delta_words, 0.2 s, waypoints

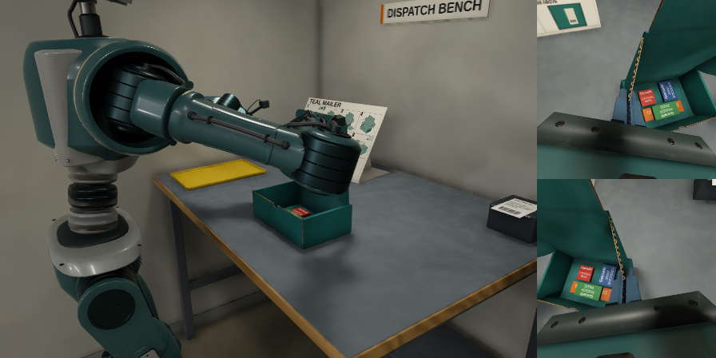R 161 338 957, 41 74 52, 80 -2 -60, 2. L 11 338 1202, 66 74 11, 14 2 -99, 2. Base. Camera 519, -1 33 94, 100 3 0

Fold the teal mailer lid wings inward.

R left 19 down 3 away 16 tipaway 2 cw 20 tipright 1 close 2 L right 5 down 4 near 24 ccw 20 tipright 3 close 2
